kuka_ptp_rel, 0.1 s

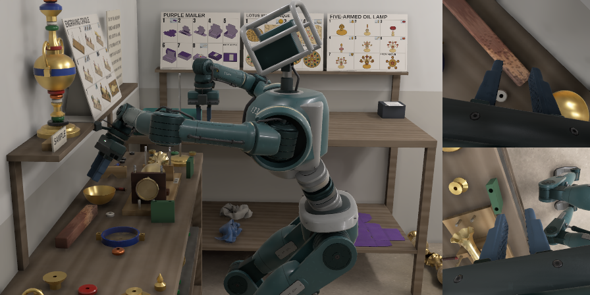R joints 111 78 -85 125 -71 108 141, 321 -321 951, -2 0 -100, -100 0 2, 23. L joints 100 22 -100 84 -115 90 -82, 598 143 885, 46 34 -82, 58 -81 -1, 34. Torso joints 256. Base. Camera 70 1798 1420, 8 -96 -25, -100 -9 1

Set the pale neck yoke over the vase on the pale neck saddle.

R: PTP_REL {A1 0.00, A2 -0.06, A3 -0.01, A4 -0.02, A5 0.00, A6 0.00, A7 0.04}
SET_base({forward -0.7, left -6.4, turn_left -1.27})
